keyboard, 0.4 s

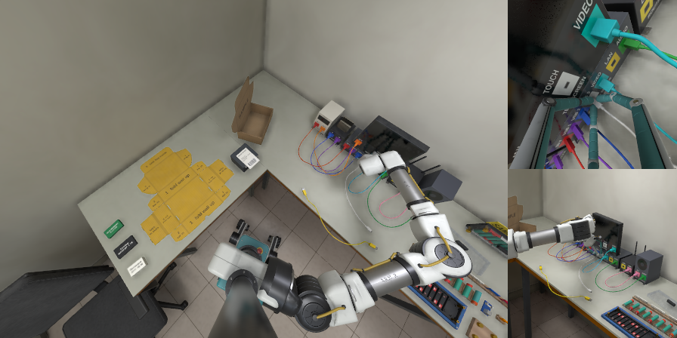R 635 882 414, 48 75 46, -53 66 -53, 8, tips 0 -4 196, 10 10 198, -10 9 198. Base. Camera 932, 0 93 37, 100 0 0

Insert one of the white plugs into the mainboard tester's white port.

> a6 f2 s4 thumb 0 -10 3 index 12 7 4 middle -13 7 5
